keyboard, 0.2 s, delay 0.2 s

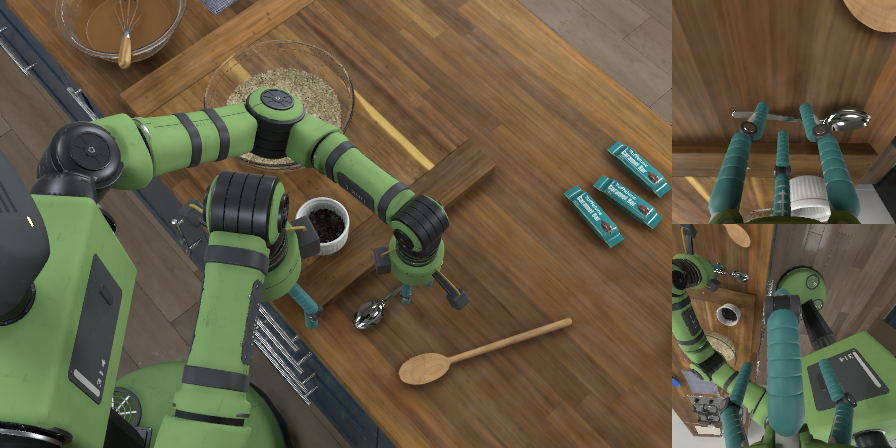R -102 919 350, 0 100 0, -8 0 -100, 102. L 88 1305 519, 0 100 0, -36 0 -93, 43. Camera 1336, -3 90 43, 100 3 0

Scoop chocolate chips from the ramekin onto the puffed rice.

L> a5 w1 e1
